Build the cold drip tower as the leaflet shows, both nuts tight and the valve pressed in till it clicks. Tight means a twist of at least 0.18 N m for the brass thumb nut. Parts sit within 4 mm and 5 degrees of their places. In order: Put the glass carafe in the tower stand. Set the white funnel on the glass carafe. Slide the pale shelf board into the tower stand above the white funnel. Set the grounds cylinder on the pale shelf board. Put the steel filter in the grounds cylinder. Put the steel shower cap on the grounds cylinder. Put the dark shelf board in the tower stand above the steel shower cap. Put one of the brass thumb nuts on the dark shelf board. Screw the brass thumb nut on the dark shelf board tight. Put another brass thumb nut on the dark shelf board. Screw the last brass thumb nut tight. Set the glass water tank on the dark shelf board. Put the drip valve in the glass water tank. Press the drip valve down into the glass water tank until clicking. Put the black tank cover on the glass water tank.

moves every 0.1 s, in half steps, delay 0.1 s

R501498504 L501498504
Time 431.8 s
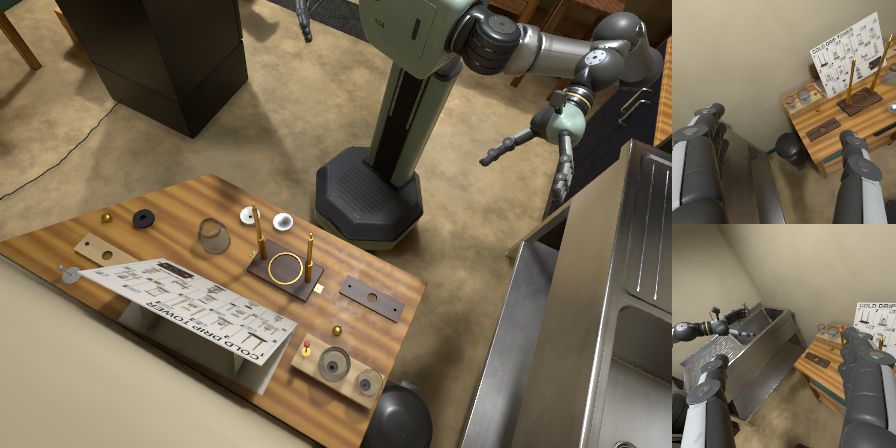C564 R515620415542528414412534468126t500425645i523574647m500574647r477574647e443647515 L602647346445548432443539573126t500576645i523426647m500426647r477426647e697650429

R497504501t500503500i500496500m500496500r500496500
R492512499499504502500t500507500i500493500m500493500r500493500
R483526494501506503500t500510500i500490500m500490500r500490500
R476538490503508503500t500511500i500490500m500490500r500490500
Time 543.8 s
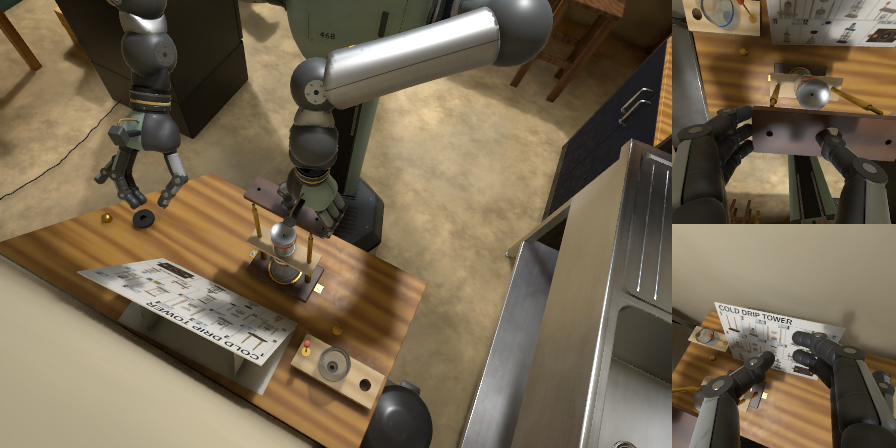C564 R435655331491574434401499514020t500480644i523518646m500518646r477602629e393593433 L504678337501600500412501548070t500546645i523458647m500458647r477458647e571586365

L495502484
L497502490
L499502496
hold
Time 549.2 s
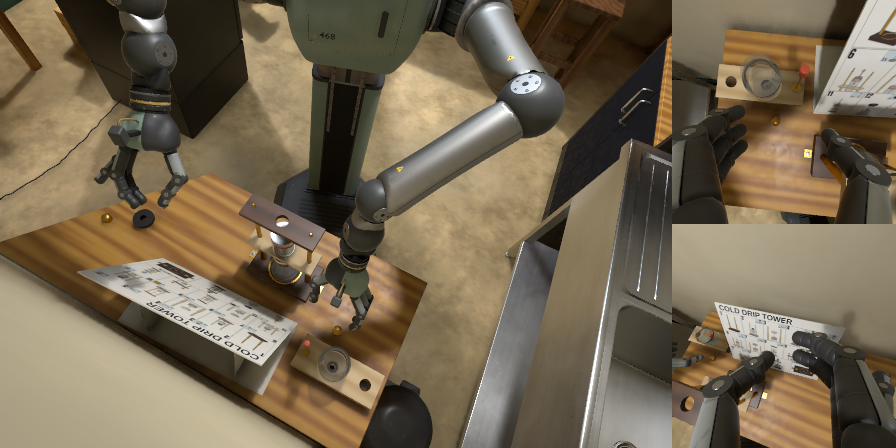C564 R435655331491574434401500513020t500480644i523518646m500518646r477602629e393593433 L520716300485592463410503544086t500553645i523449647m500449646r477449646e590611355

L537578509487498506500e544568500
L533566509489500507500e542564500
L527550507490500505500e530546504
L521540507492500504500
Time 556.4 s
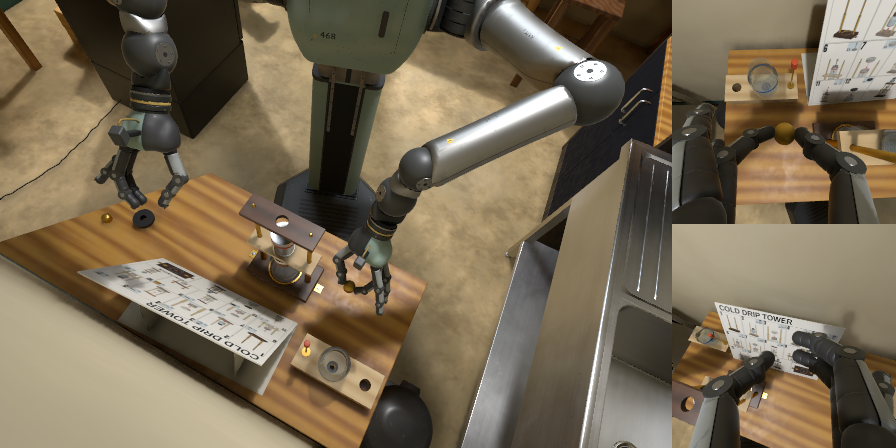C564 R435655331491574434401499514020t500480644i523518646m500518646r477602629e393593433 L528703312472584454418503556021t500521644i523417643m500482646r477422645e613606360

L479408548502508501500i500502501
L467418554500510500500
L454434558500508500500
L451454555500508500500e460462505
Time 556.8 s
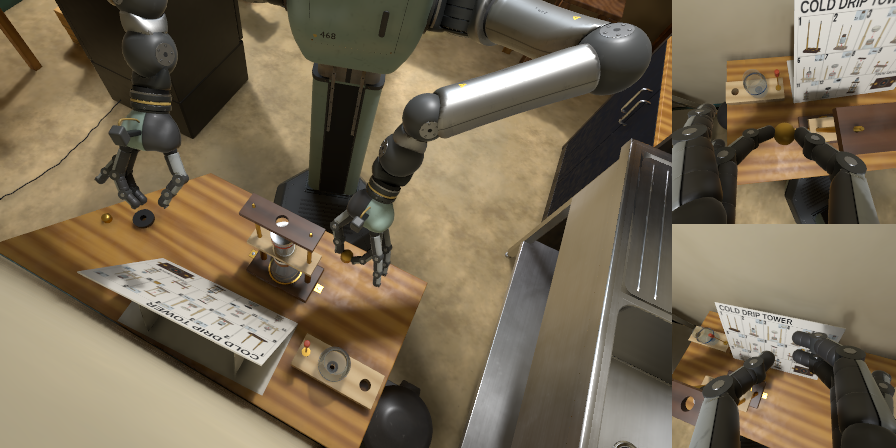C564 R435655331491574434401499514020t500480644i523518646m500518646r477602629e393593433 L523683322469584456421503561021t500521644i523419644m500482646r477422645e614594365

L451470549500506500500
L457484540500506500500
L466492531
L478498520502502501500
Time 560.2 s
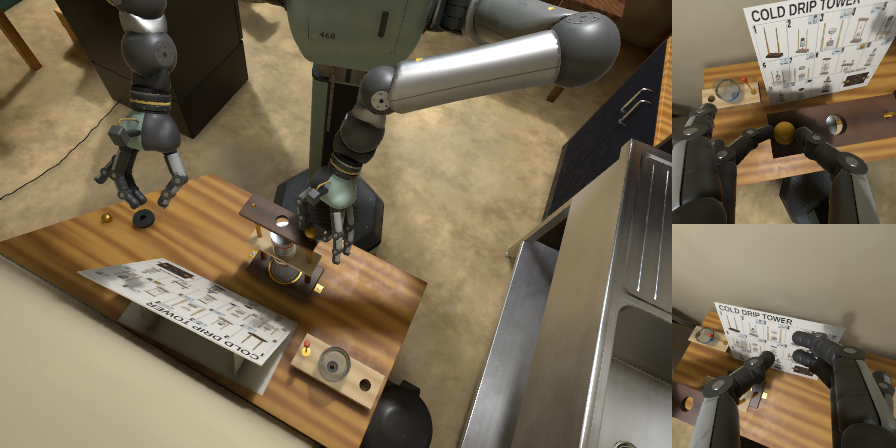C564 R435655331491574434401499514020t500480644i523518646m500518646r477602629e393593433 L506682331467585459425503566024t500522645i523419644m500481646r477422645e598591362

L498496499523498483500t500501500
L497496497529498478500t500503500m500497500
L498496499529500476500
L498496499529500476500t500502500i500495497m500497500r500494497
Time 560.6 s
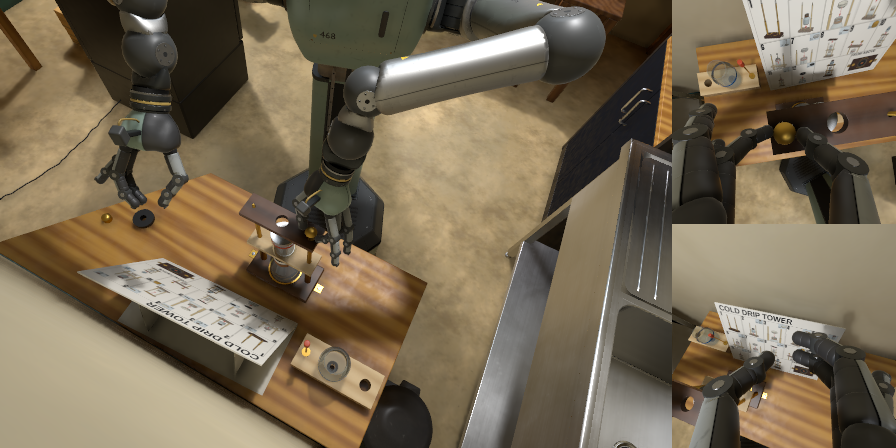C564 R435655331491574434401499514020t500480644i523518646m500518646r477602629e393593433 L506682331479594474425502566027t500524645i523419644m500479646r477422645e592590362

L498498499529500478500i500488492m500497500r500486492
L500498500529500478500t500501500i500484489r500484491
L500498500526492479500i500487491r500485490
L500498500518456489500i500489492r500488491
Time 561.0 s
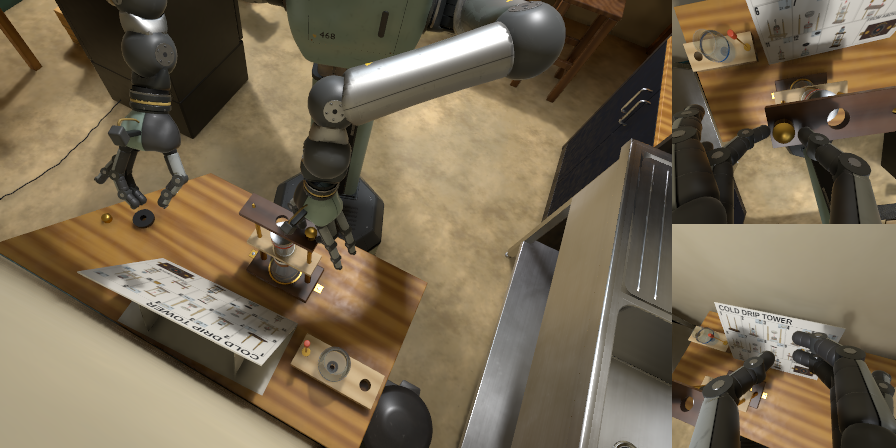C564 R435655331490574434401499514020t500480644i523518646m500518646r477602629e393593433 L505682331496600495425500566032t500525645i523407636m500476646r477408637e577589362

L501498503508418496500e476506502
L506498502500398500500i500496496r500495496e493500502
L506498502498396499500i500498498e495500502
L503500503500396500500r500499499e493500502
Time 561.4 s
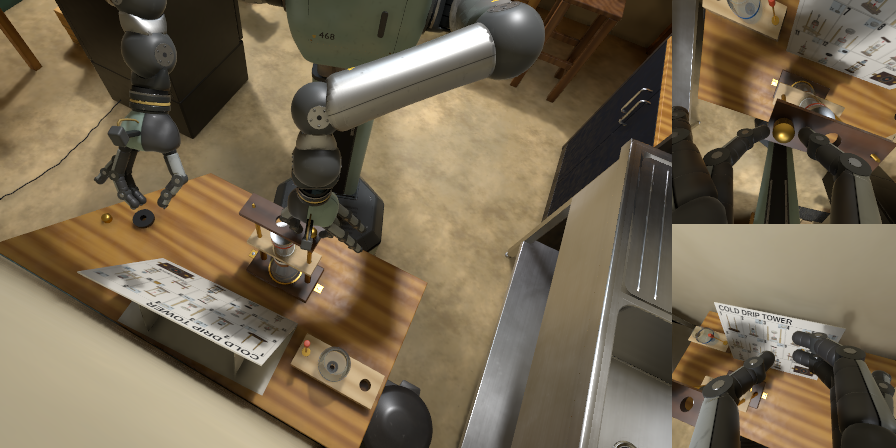C564 R435655331491574434401499514020t500480644i523518646m500518646r477602629e393593433 L505682331500600500400500510032t500526645i523399630m500476646r477398630e571590363

L499498502500396500500e494502500
L499498502499396502500e496502499
L501500503499396502500e498504499
L504498501500396500500e496502501
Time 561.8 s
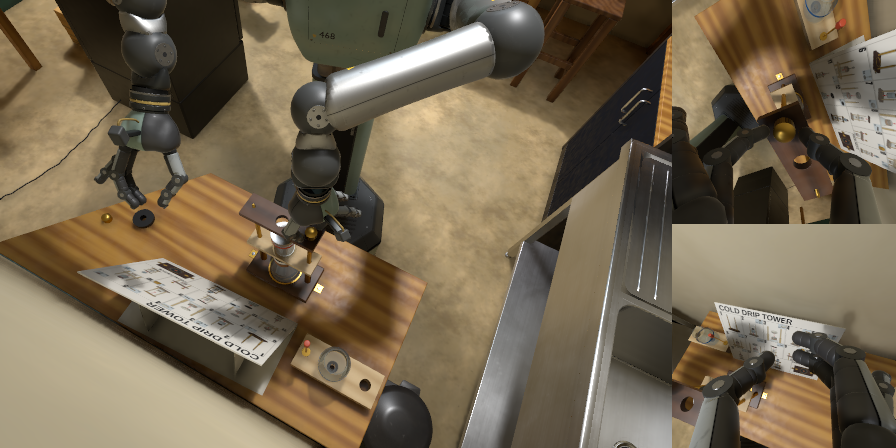C564 R435655331491574434401500514020t500480644i523518646m500518646r477602629e393593433 L505682331500600499423500437032t500526645i523398629m500476646r477398630e571590363

L504498501502396501500e493500502
L503498503501396503500e496504499
L503500503500396500500e496502501
L504498501500398500500
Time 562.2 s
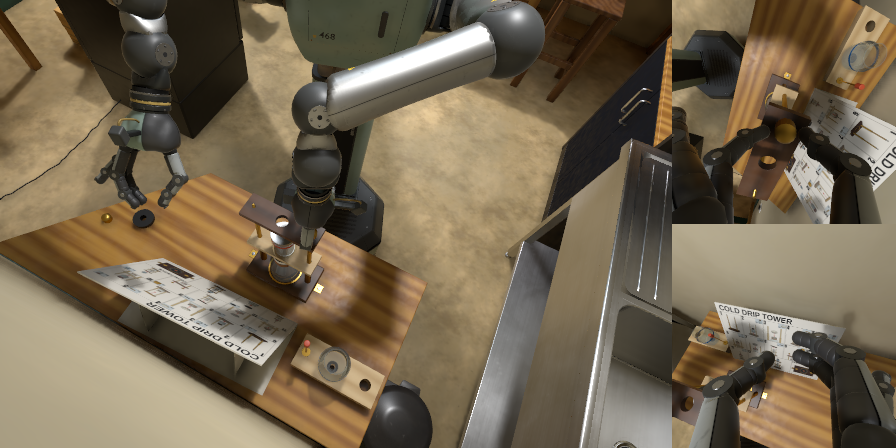C564 R435655331491574434401499514020t500480644i523518646m500518646r477602629e393593433 L505682331500600500491500400032t500526645i523398629m500476646r477398629e571590363

L501498503500398500500e496504499
L503500503500394500500e496502501
L504498501499396502500e496500501
L503498503499396502500e497500501
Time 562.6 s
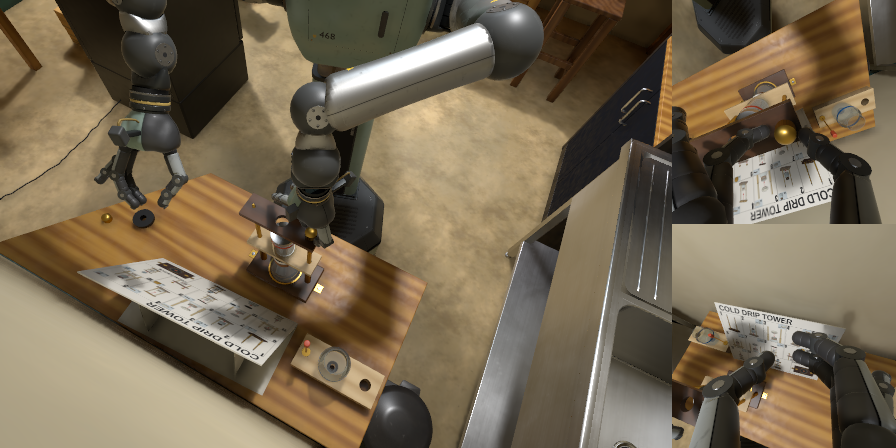C564 R435655331491574434401499514020t500480644i523518646m500518646r477602629e393593433 L505682331500600500564500423032t500526645i523398629m500476646r477398629e571590363

L503498503502396501500e494502500
L503498503502396501500e494502500
L502498501499398502500e496504499
L501498503499398502500e496502499
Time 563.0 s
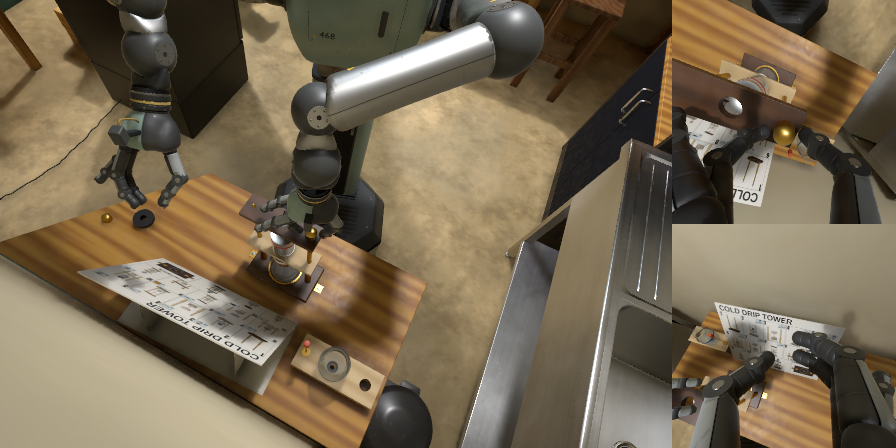C564 R435655331491574434401499514020t500480644i523518646m500518646r477602629e393593433 L505682331500600500600500491032t500526645i523398629m500476646r477398629e571590363

L503498503500396500500e496500501
L503498503500396500500e496504499
L503500503499396502500e496502501
L504500501501396503500
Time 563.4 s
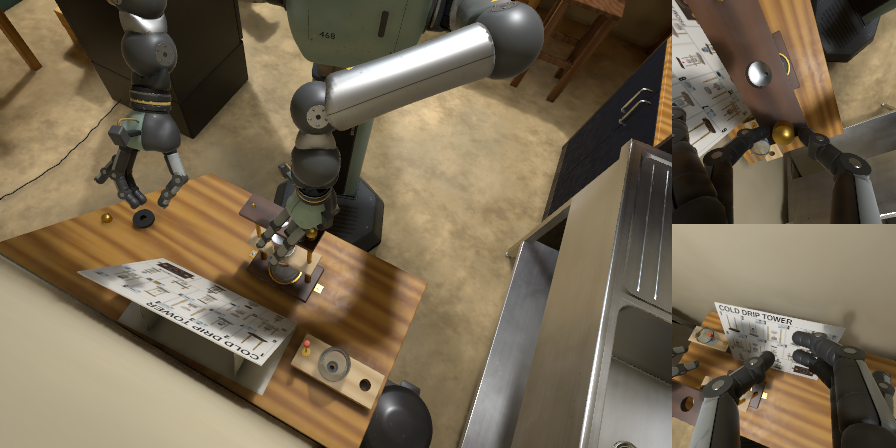C564 R435655331491574434401499514020t500480644i523518646m500518646r477602629e393593433 L505682331500600500577500564032t500526645i523398629m500476646r477398629e571590363

L504498501502402501500e500516494
L504498501500438500500
hold
hold
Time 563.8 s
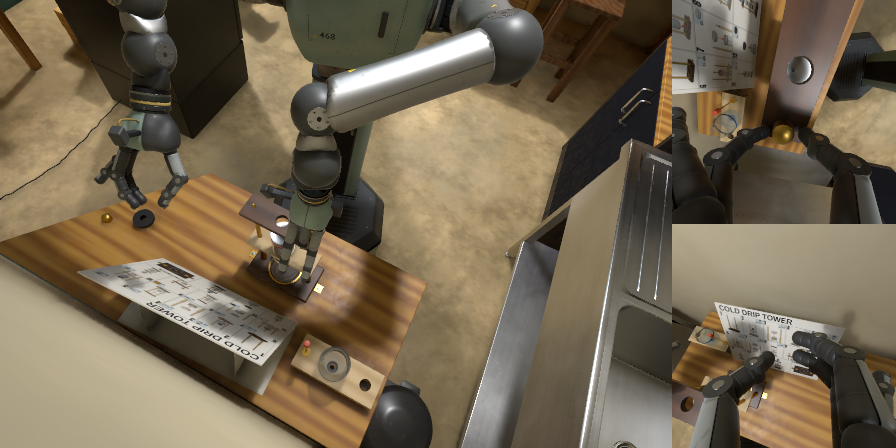C564 R435655330491574434401499514020t500480644i523518646m500518646r477602629e393593433 L505682331500600500530500595032t500526645i523398629m500476646r477398629e571592362

hold
Lt500497500m500502500
L504500501500502500500t500493500m500506500
Lt500490500m500509500
L503498503500510500500t500497499m500504499
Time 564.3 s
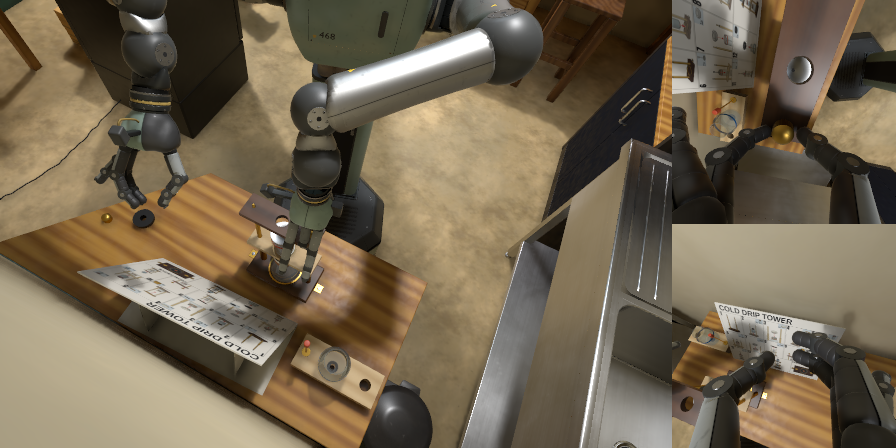C564 R435655331491574434401499514020t500480644i523518646m500518646r477602629e393593433 L505682331500600500531500595026t500522645i523398629m500479646r477398629e571592362

L503498503500544500500t500489495i500503503m500519492r500504503
L501498503500580500500t500477489i500505504m500536480r500506505
L501498504500598500500t500470483i500506505m500545470r500506505e489478513
L501496504500604500500i500506505m500543472r500506505
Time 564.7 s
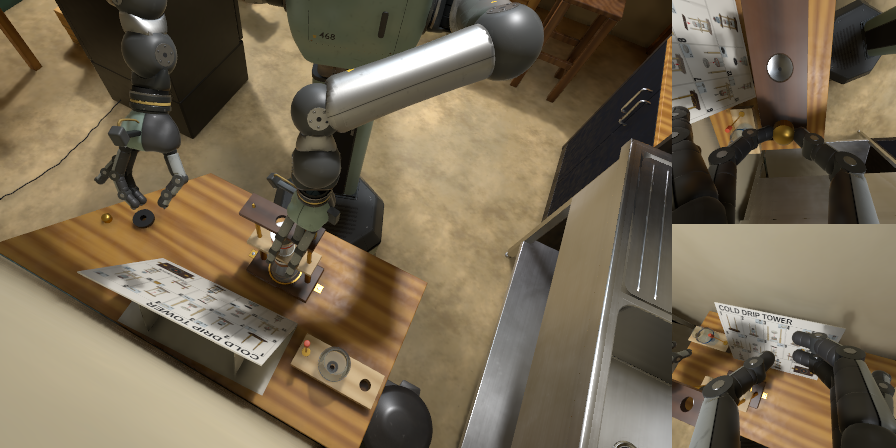C564 R435655330491574434401499514020t500480644i523518646m500518646r477602629e393593433 L505682330500600500567500575019t500519644i523401632m500483645r477402633e571590363

L501496504500604500500t500469483i500506505m500544471r500506505
L501494504500604500500i500507505r500507505e488474517
L501494503498604499500i500507504r500507504
L501494504498604499500i500507504r500506504
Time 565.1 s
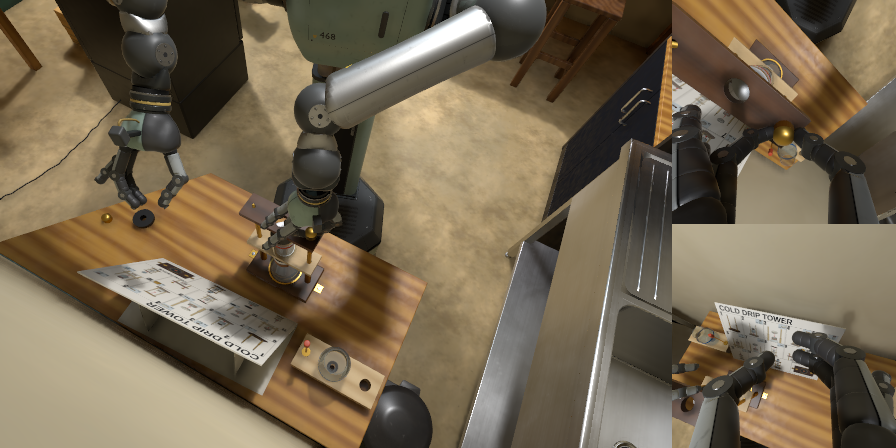C564 R435655330491574434401499513020t500480644i523518646m500518646r477602629e393593433 L505682330500600500600500505018t500518643i523408638m500483645r477409638e569585366

L501494504500604500500i500507504r500507504e482476521
L499494504500606500500i500507504r500507504
L499494504498604499500i500507504r500504502e485488512
L501494504498604499500i500507503r500503501e492498504
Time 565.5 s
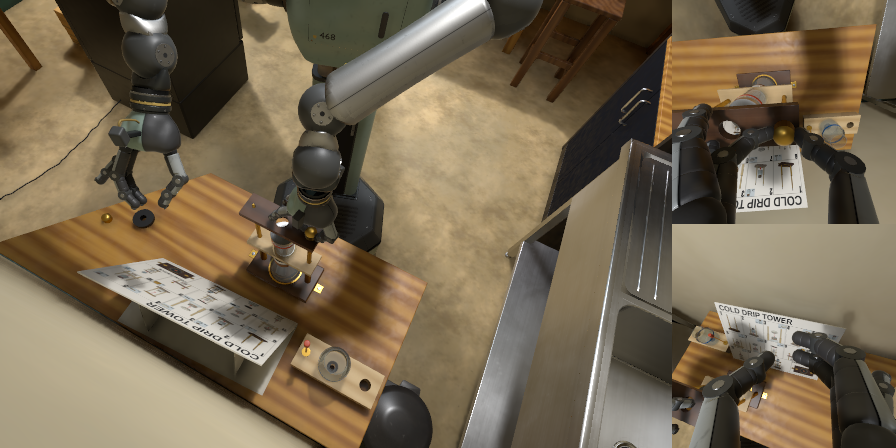C564 R435655330491574434401499514020t500480644i523518646m500518646r477602629e393593433 L505683330500600500574500433018t500519643i523417642m500483645r477417643e566579370

L501494504500604500500r500503501e493500502
L499494504500604500500e493500502
L499494504498604499500r500503501e496504499
L501494504498602499500e497506497
